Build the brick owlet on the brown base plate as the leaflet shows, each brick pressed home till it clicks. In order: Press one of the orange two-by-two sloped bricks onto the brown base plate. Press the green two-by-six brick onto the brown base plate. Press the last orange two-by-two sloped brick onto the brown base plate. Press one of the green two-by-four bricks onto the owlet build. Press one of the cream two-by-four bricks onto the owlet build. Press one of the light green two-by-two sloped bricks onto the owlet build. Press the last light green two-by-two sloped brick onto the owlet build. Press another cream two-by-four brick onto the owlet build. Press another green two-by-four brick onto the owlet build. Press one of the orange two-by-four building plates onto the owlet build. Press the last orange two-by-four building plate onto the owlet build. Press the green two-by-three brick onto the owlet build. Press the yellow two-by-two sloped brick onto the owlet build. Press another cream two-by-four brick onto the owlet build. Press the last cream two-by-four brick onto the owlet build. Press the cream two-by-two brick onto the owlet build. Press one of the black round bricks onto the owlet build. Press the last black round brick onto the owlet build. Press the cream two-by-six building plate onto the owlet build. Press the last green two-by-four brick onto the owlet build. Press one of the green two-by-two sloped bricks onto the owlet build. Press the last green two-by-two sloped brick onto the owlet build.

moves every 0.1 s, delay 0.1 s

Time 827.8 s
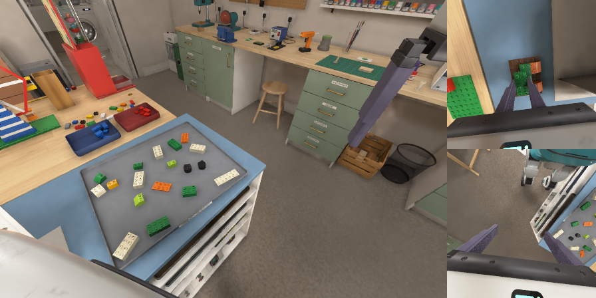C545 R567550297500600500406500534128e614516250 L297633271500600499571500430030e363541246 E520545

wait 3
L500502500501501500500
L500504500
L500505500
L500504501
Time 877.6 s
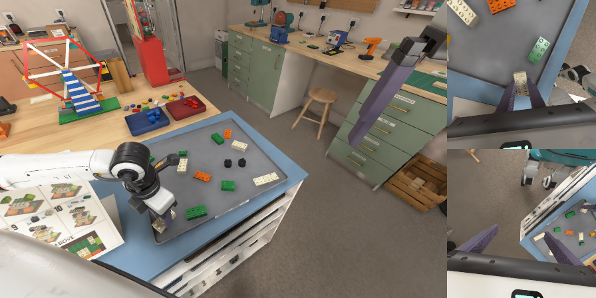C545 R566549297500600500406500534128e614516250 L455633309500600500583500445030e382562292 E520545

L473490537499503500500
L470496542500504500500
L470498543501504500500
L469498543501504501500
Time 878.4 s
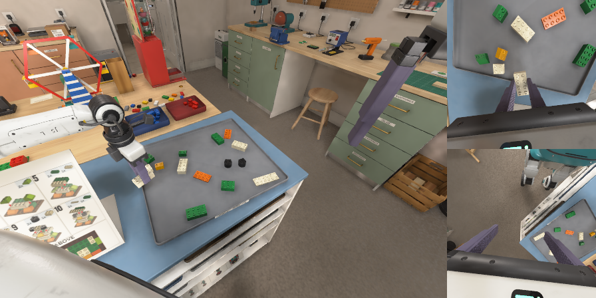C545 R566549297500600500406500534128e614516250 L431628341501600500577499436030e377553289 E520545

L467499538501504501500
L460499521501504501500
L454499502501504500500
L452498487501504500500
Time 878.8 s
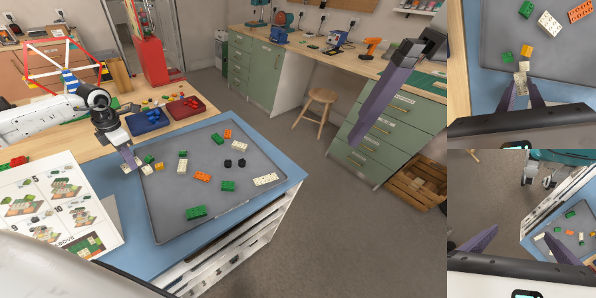C545 R566550297500600500406500534128e614516250 L413627356500600499573499431030e379553291 E520545

L453498478501504500500
L454499474500504500500
L454499474499504500500
L455499475499504500500
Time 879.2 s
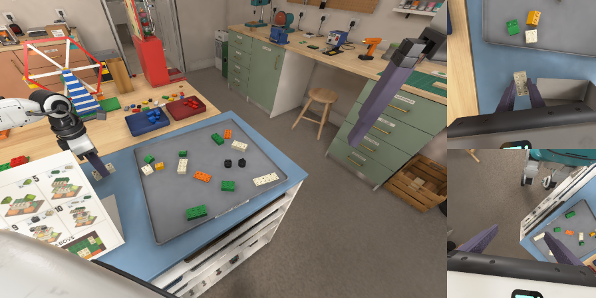C545 R567550297500600500406500534128e614516250 L392627346500600500568500427030e370541279 E520545

L454499474500504501500
L454498474500503500500
L454498475500503500500
L454499475499504500500e498485482
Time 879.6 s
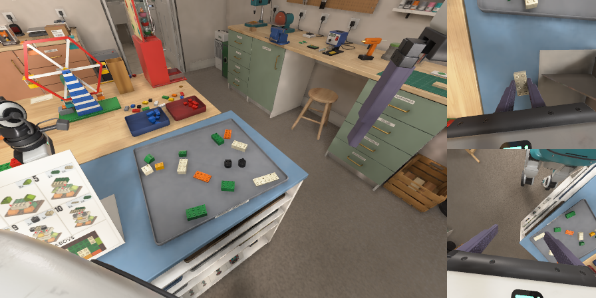C545 R566550297500600500406500534128e614516250 L372626335500600500564500423030e367528268 E520545

L454499475499504500500e499488483
L454499475500504501500e499490485
L453499474500504501500
L454498475500504500500
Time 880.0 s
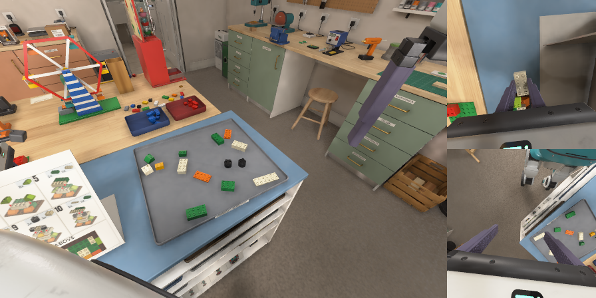C545 R566550297500600500406500534128e614516250 L351626324500600500559500419030e367522261 E520545

L454499475500504500500
L457500477500503501500
L462501479500503501500
L471504484499503501500
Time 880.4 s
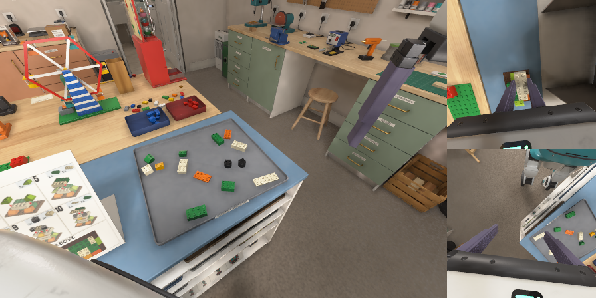C545 R566550297500600500406500534128e614516250 L332626313500600500555500416030e366521257 E520545

L481507490
L491506495
L497504498
hold
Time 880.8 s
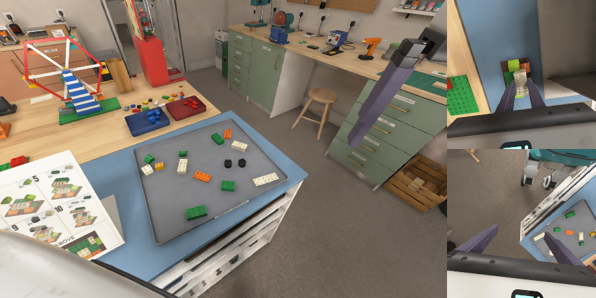C545 R567550297500600500406500534128e614516250 L325628309500600500553500415030e366524258 E520545

hold
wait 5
L500502500
L500504500
L500505500
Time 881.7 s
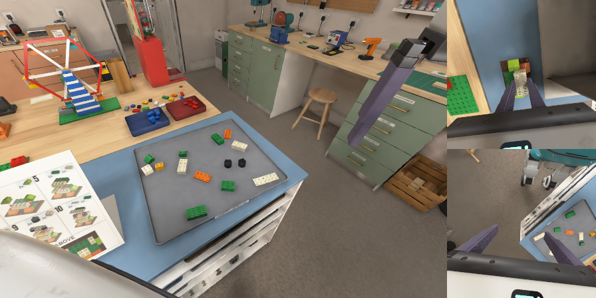C545 R566550297500600500406500534128e614516250 L325628309500600500553500415030e366524258 E520545

L500504500
L500505500
L500508500500501500500
L500512500500501500500
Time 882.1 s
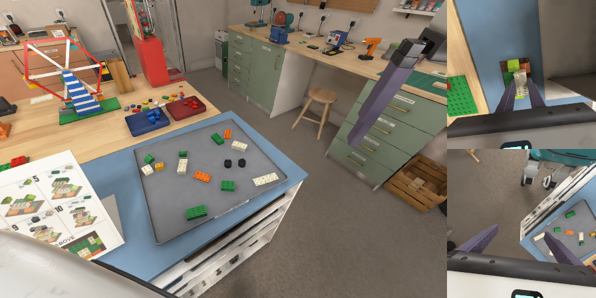C545 R566550297500600500406500534128e614516250 L324630310500600500553500415030e365525259 E520545

L500514500
hold
hold
L500506500
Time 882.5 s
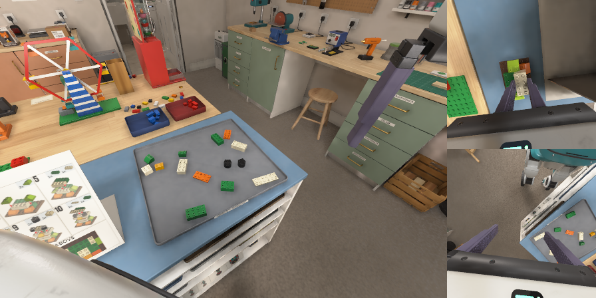C545 R566550297500600500406500534128e614516250 L324631310500600501553501415030e365525260 E520545

L500501500500500500514
L500500500500500500512
hold
hold
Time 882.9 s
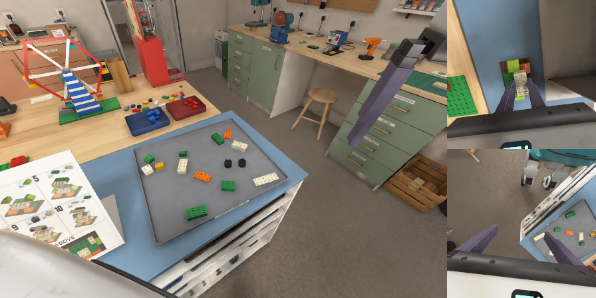C545 R567550297500600500406500534128e614516250 L325631309500600501553501415032e366525259 E520545

L500499500
L500496500
L500492499
L500486499499500500500
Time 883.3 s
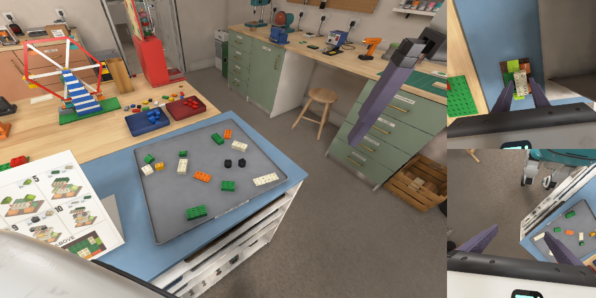C545 R566550297500600500406500534128e614516250 L325630309500600501553501415042e366524259 E520545

L500482500
L500483500
L500486500
L500492501
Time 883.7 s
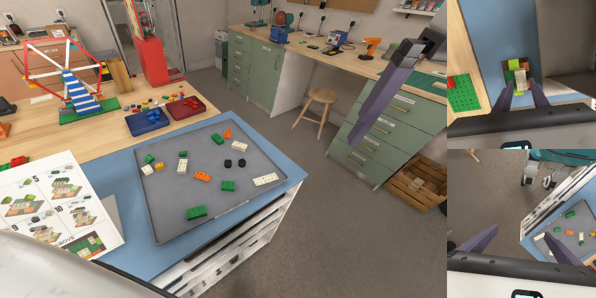C545 R566550297500600500406500534128e614516250 L325624309500600500553500415042e366521256 E520545

hold
L500500500
hold
hold
Le498506496
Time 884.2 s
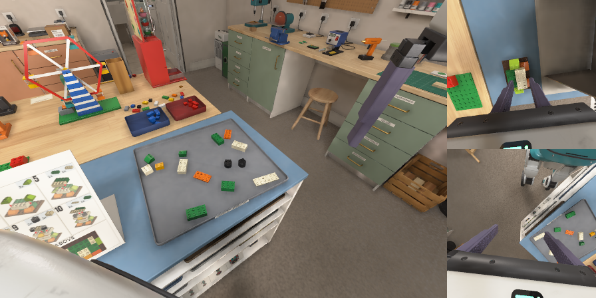C545 R566550297500600500406500534128e614516250 L325621309500600500553500415042e366520256 E520545

Le497510492
Le497511491
Le497512492
Le498511492
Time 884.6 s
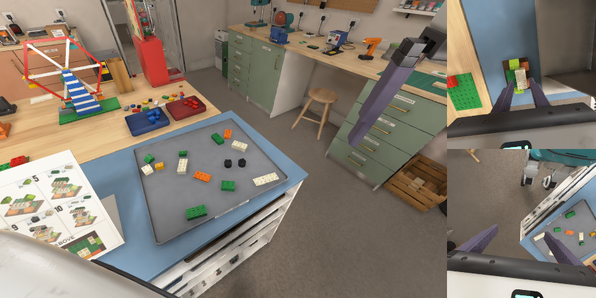C545 R567550297500600500406500534128e614516250 L325621309500600500553500415042e365524253 E520545

Le498512492
Le498513492
Le498515493
Le498515495
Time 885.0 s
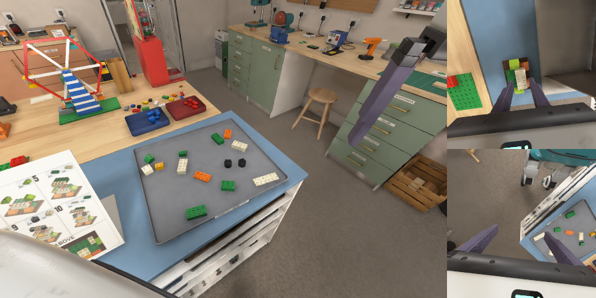C545 R566549297500600500406500534128e614515250 L325621309500600500553500415042e364529250 E520545

Le499514494
hold
Le500505498
hold
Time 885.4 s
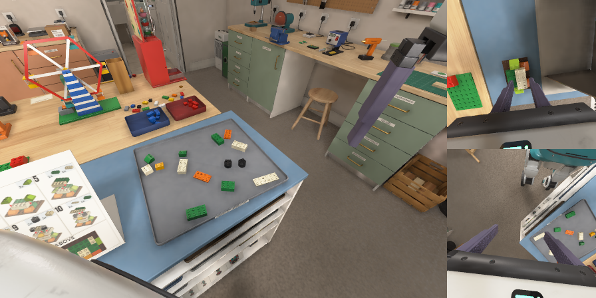C545 R566550297500600500406500534128e614516250 L325621309500600500553500415042e364535248 E520545

hold
hold
hold
L505500504500499499535
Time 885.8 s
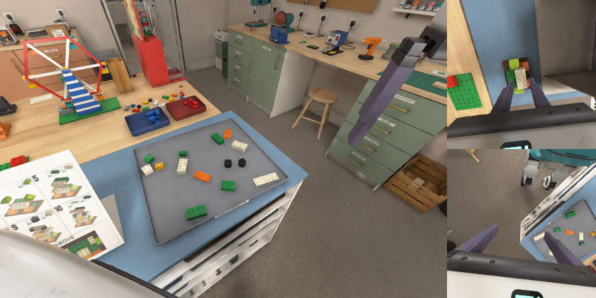C545 R567549297500600500406500534128e614516250 L325621309500600500553500415042e363535247 E520545

L512500509500497499500
L522501517500494500500
L531502524500492500500
L538503529500491500500
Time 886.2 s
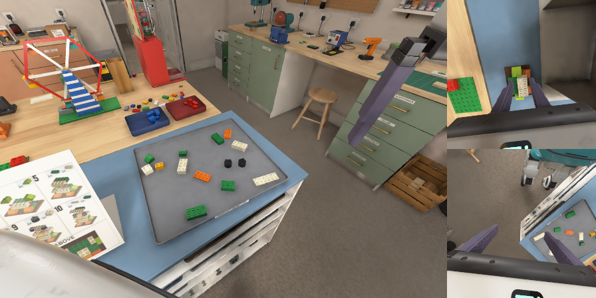C545 R566549297500600500406500534128e614516250 L332621315500600500558500419051e364535249 E520545

L542503532500490500500
L543502533500489500500e501506519
L543502532500489500500
L543503533501489499500
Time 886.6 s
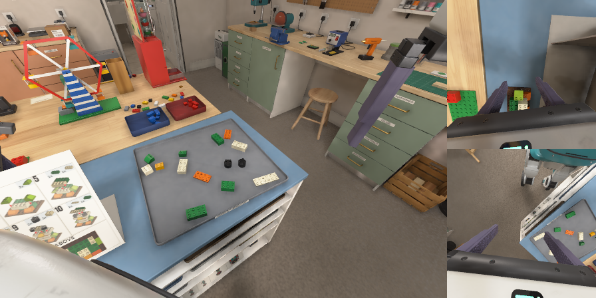C545 R566550297500600500406500534128e614516250 L350623329500600500570500429077e364536256 E520545

L543503532500489499500
L543502533500489500500
L543503533500489500500
L543503533500489500500
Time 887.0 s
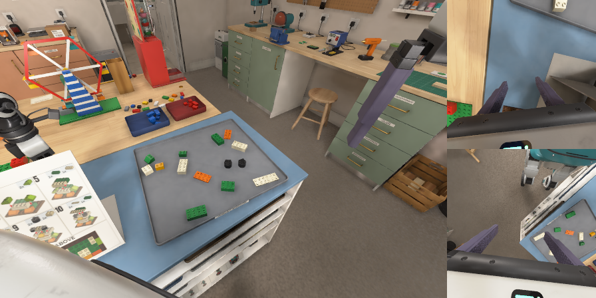C545 R566550297500600500406500534128e614516250 L367624341500600500580500440077e366538269 E520545

L543503533500489500500
L543502533501489500500
L543502530501488500500
L547503521501488500500
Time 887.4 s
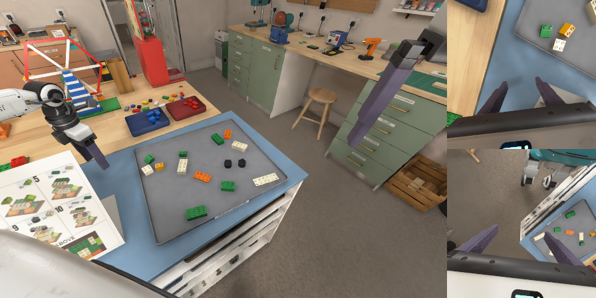C545 R566550297500600500406500534128e614516250 L386625356500600500589500455077e373541284 E520545

L550503510500488500500
L549503493500488499500
L547503479501489499500
L546503472501489500500
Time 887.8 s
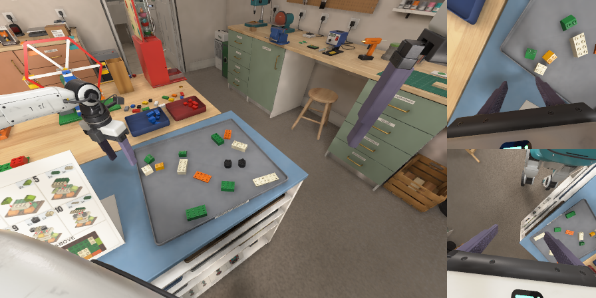C545 R566550297500600500406500534128e614516250 L410627359500600500597500474077e378543293 E520545

L546502471500489500500
L546502471499489499500
L546503471499489499500e506499509
L546503472499489500500e509502512
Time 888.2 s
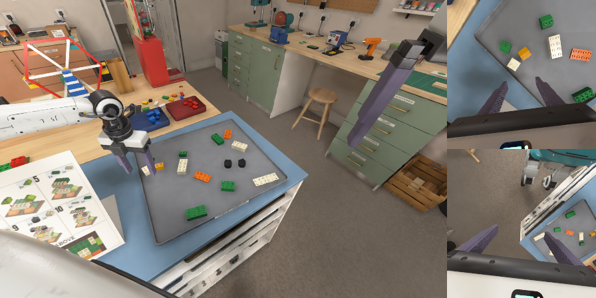C545 R566550297500600500406500534128e614516250 L430628346500600500600500490077e378544293 E520545

L546502472500488500500e512503515
L546503471499488499500
L546503472499489499500
L546503471499489499500
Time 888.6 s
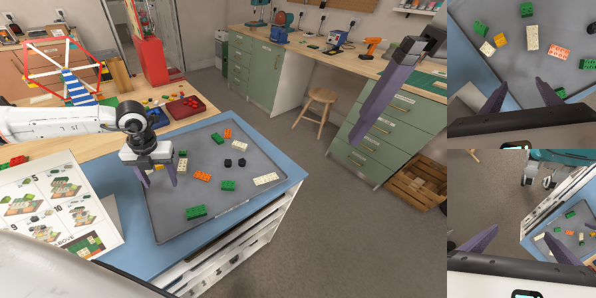C545 R566549297500600500406500534128e614515250 L451628334500600500600500508077e384544299 E520545

L546503472500489499500
L543504474500490500500
L539504476500491500500
L530505481500492499500
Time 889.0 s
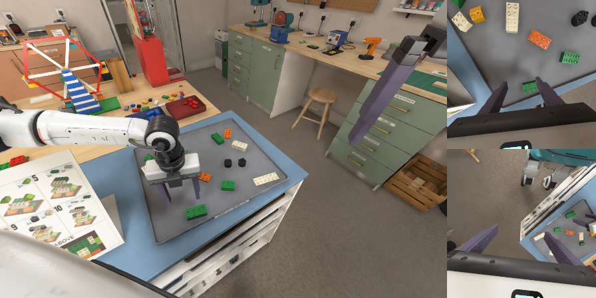C545 R566549297500600500406500534128e614515250 L470629322500600501597500523077e395548309 E520545

L520507487499495499500
L510506494499498500500
L503504499500499500500
hold
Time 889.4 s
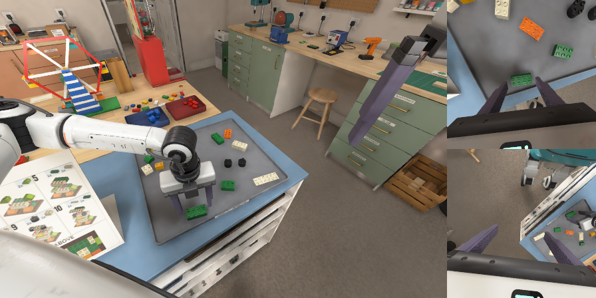C545 R566549297500600500406500534128e614515250 L478632317500600500595500530077e404551314 E520545

L500500500
hold
hold
L500500500
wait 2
L500506499
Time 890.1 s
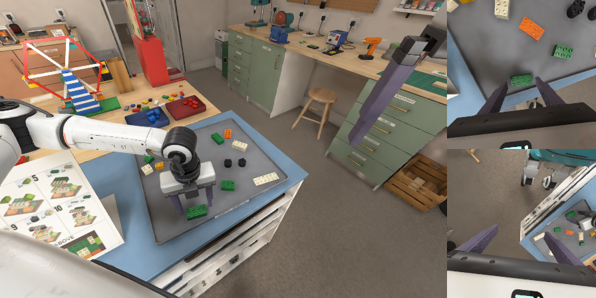C545 R566549297500600500406500534128e614515250 L478632317500600500595500530077e404552314 E520545

L499512498500501500500
L499515499
L500515499
L500512500
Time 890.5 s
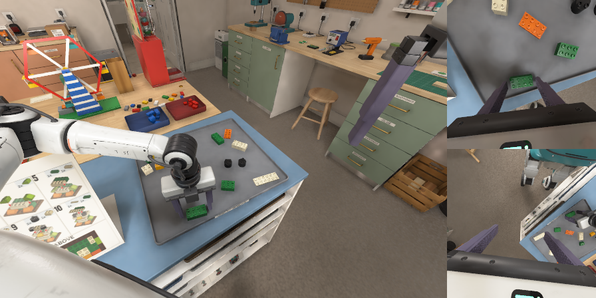C545 R566549297500600500406500534128e614515250 L478636317500600500596500529077e404554313 E520545

L500507500
L500503500
hold
hold
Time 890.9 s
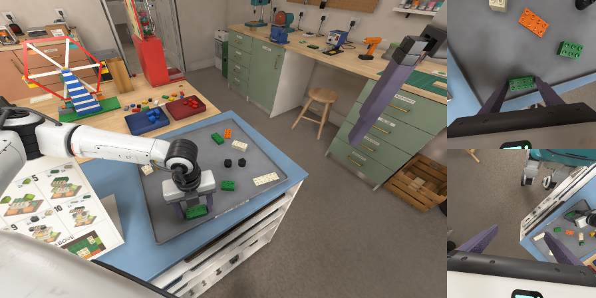C545 R566549297500600500406500534128e614515250 L478640316500600500596500529077e404555313 E520545

L500500500500500500460
L500500500500500500460
L500500500500500500460
L500500500500500500460
L500500500500500500490
L500500500500500500490
L500500500500500500490
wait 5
L500493500e500494501
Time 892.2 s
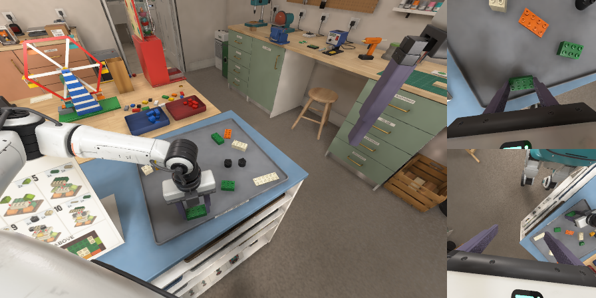C545 R566549297500600500406500534128e614515250 L478640316500600500596500529062e404555313 E520545

L499486501e499490501
L494477505
L486471511499499501500
L474478522499498501500
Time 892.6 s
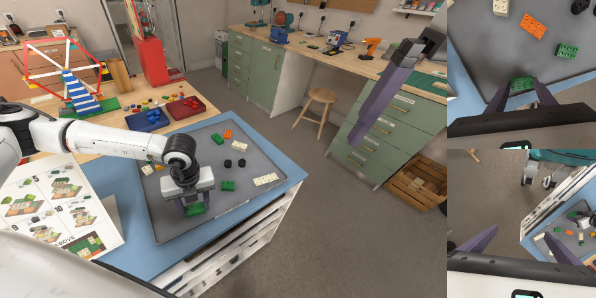C545 R566550297500600500406500534128e614516250 L476635317500600501596499529062e402552313 E520545

L464489531500498500500
L459495535500498500500
L457497536500498500500
L458497536500497500500
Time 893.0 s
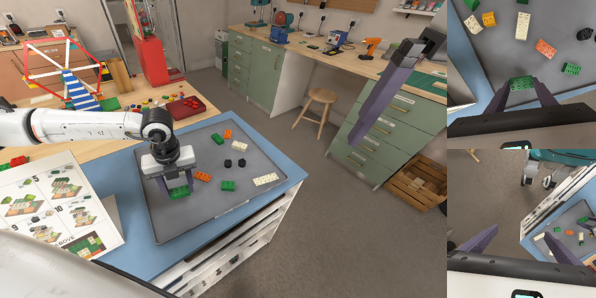C545 R567550297500600500406500534128e614516250 L462628330500600500595500532062e392547306 E520545

L458497535
L458498535501498501500
L458498535501497501500
L455497528
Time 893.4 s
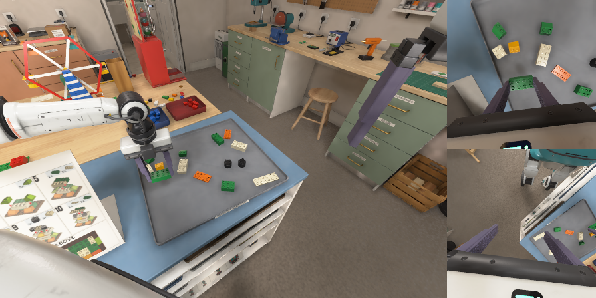C545 R566550297500600500406500534128e614516250 L446627343501600499594500535062e385545300 E520545

L451497518501498500500
L449497502501497500500
L448497489500497501500
L448497483500498501500
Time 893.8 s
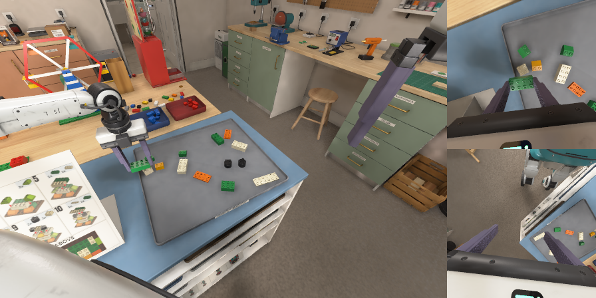C545 R566550297500600500406500534128e614516250 L425626353501600500592499538062e379544293 E520545

L448497481500498500500
L449497481500497500500
L449497481
L449497481499498501500
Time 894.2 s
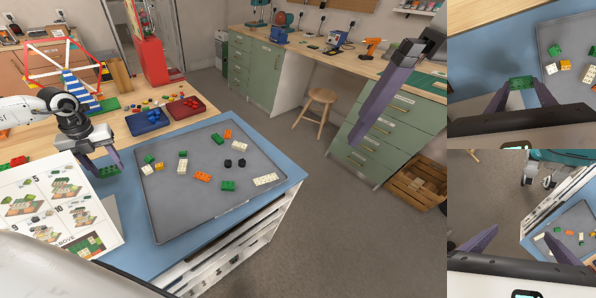C545 R566550297500600500406500534128e614516250 L399624345500600500591500542062e370540278 E520545

L448498482499497501500e490496472
L448498482500497500500e491498471
L449497481500498500500
L449497481500498500500
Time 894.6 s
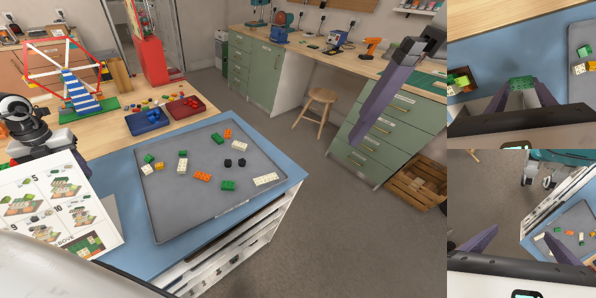C545 R567549297500600500406500534128e614515250 L379623338500600500589500545062e365537265 E520545

L448498481499498501500
L448497481500498501500
L449497481500497501500
L449497481500497501500e499501491
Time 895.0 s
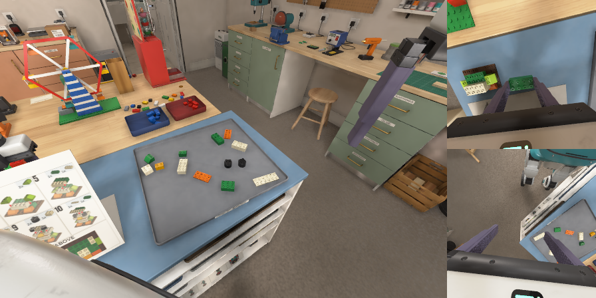C545 R566550297500600500406500534128e614516250 L357622330500600500588500548062e364535256 E520545

L449498482500498501500e499504497
L451498483500498500500
L456500484500498500500
L467503488500498501500
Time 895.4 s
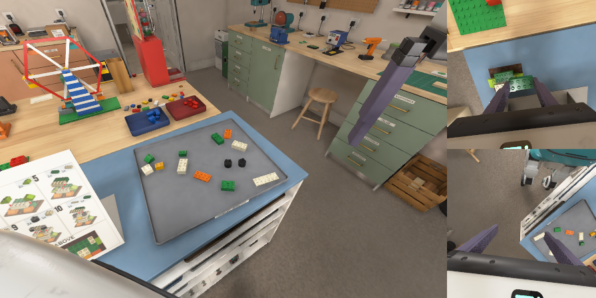C545 R567549297500600500406500534128e614516250 L331620320501600500586500551062e364536255 E520545

L477506492
L488506496
L496504499
hold
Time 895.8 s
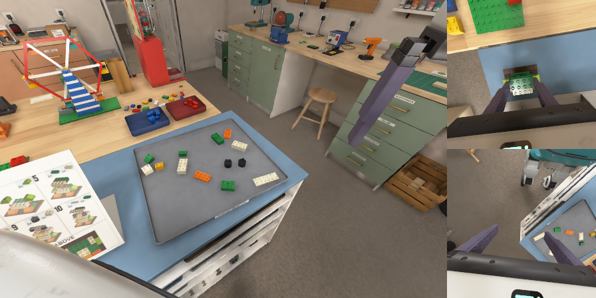C545 R566549297500600500406500534128e614516250 L321622316500600500585500553062e364537258 E520545

hold
hold
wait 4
L500503500
L499507500500499500500
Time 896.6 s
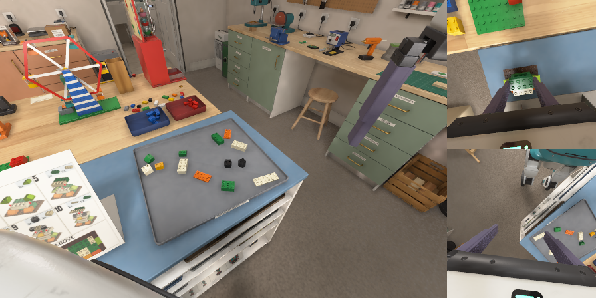C545 R566549297500600500406500534128e614516250 L320623316500600500585500553062e364537258 E520545

L499511500
L500512499
L501510499
L501506499
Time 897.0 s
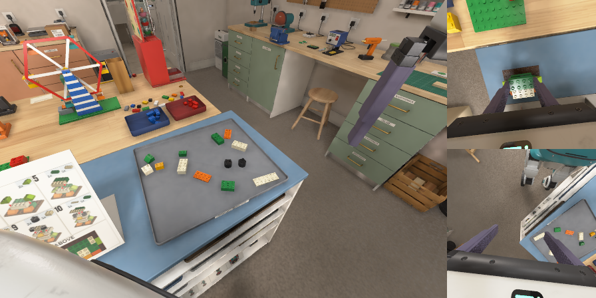C545 R566549297500600500406500534128e614516250 L320628316500600500584500554062e364537259 E520545

L500504500
L500504500
L500505500
L500505500
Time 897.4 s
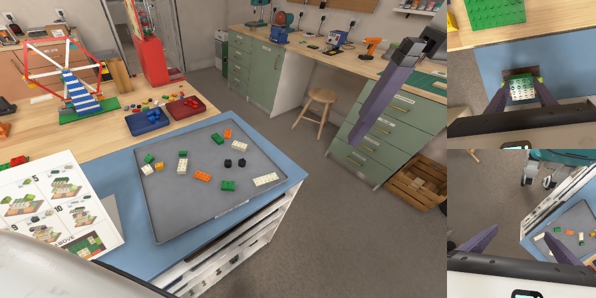C545 R566549297500600500406500534128e614516250 L320630316500600500584500554062e364538260 E520545

L500507500
L500510500
L500512500
L500514500
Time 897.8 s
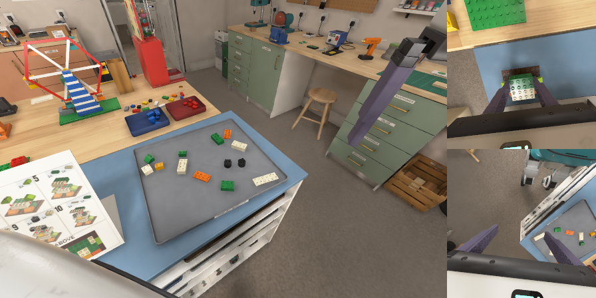C545 R566550298500600500406500534128e613516250 L320630316499600501584500554062e364538261 E520545

hold
hold
L500506500
L500501500500500500514
